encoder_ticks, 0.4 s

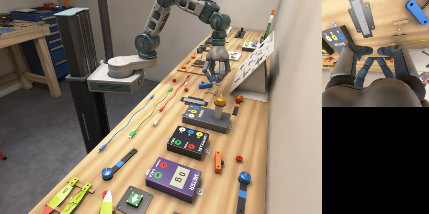R joints -28 46 19 96 21 56 -53, 580 -132 120, 5 -23 -97, 96 28 -2, 23, tips 0 -22 155, 20 0 154, 0 20 154, -20 0 154. Torso joints 576. Base. Camera 428 -1092 570, -10 83 -55, 99 13 1
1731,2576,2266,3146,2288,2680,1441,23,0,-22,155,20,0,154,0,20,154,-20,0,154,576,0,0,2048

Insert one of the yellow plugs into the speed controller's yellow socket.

1744,2481,2369,3043,2340,2750,1465,33,0,-26,157,27,0,157,0,27,157,-27,0,157,576,0,0,2048
